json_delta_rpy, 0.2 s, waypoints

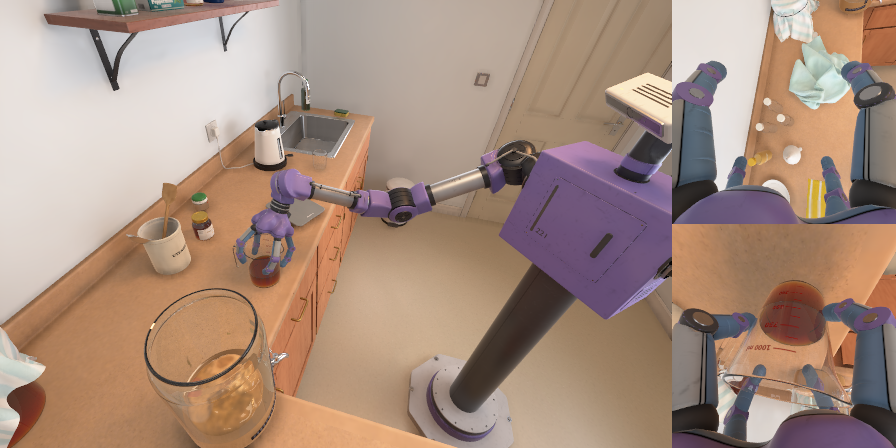R 818 -454 1006, 46 20 -87, -8 98 19, 102, tips 0 -65 178, 81 1 179, 0 57 178, -56 0 178. L 410 667 1495, 64 -14 -75, 5 -97 23, 195, tips 0 110 179, 110 0 179, 0 -110 179, -110 0 179. Camera 923 266 1750, -35 -68 -64, -90 42 5

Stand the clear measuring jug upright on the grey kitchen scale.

{"right": {"position": {"x": -0.2, "y": 0.0, "z": -0.2}, "rotation": {"roll": 0.1, "pitch": -0.1, "yaw": 0.0}, "grip": 0.45, "thumb": {"thumb_x": 0.0, "thumb_y": 34.6, "thumb_z": -10.5}, "index": {"index_x": -53.2, "index_y": -0.9, "index_z": -11.1}, "middle": {"middle_x": 0.0, "middle_y": -46.8, "middle_z": -20.2}, "ring": {"ring_x": 44.6, "ring_y": 1.0, "ring_z": -18.8}}, "left": {"position": {"x": -0.1, "y": 0.0, "z": 0.1}}}
